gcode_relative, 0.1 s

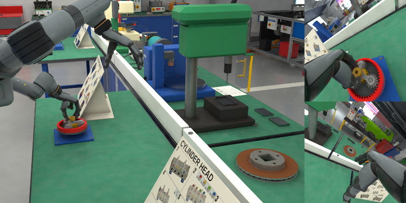R 480 -295 1256, 0 0 -100, 87 -50 0, 96, tips 17 -13 122, 29 106 123, 6 107 125, -18 107 121. L 411 141 919, 0 0 -100, -99 -16 0, 25, tips 16 -24 123, 25 -68 125, 6 -64 124, -14 -43 56. Base. Camera -58 -1397 1559, 48 81 -34, 86 -52 -1

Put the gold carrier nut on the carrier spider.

T2 G91 G1 X0.3 Y-0.1 Z0.6 A0.0 B0.0 C-6.0 S11.0
